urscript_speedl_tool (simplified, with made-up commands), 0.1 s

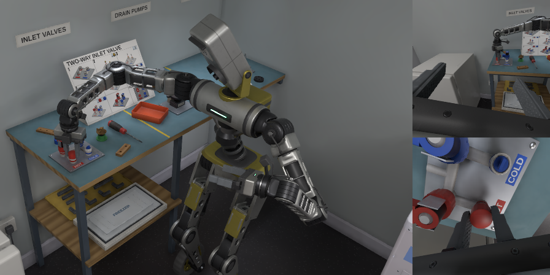R -442 1106 1431, 0 100 0, 99 0 -15, 32. L 114 851 1053, -91 7 40, 40 34 85, 110. Base. Camera 1154, 5 57 82, 100 -8 0

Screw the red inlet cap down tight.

right: speedl(in_tool([0.000, 0.000, 0.000, 0.00, 0.00, 0.00]), a=5)
right: rq_move(158)
left: speedl(in_tool([0.000, 0.000, 0.000, 0.00, 0.00, 0.00]), a=5)
left: rq_move(0)
set_base([0.000, 0.000, 0.00])
